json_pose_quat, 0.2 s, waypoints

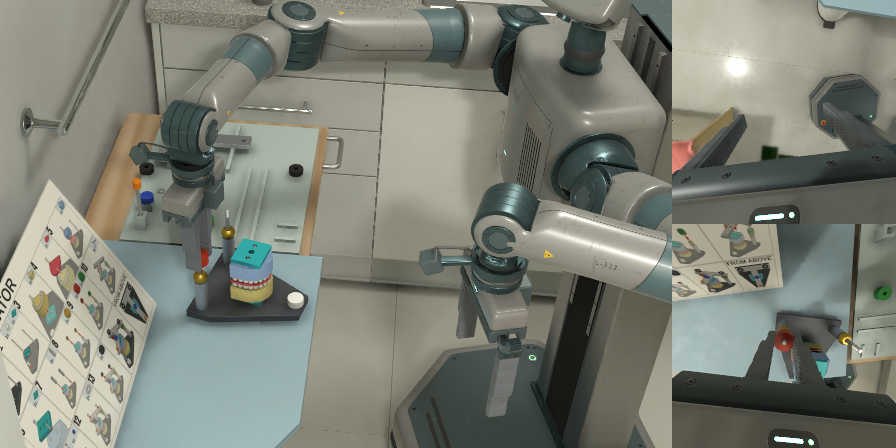R 697 75 134, 0 0 -100, -52 -86 0, 29. L 355 487 254, 0 0 -100, 0 -100 0, 128. Base. Camera 757 1380 1319, -16 -74 -65, -98 19 3
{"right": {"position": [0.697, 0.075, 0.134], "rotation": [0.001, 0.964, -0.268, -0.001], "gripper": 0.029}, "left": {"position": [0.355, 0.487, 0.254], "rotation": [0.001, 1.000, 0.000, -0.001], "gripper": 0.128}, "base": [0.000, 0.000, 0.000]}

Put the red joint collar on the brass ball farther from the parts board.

{"right": {"position": [0.697, 0.075, 0.124], "gripper": 0.000}, "base": [0.000, 0.000, 0.001]}
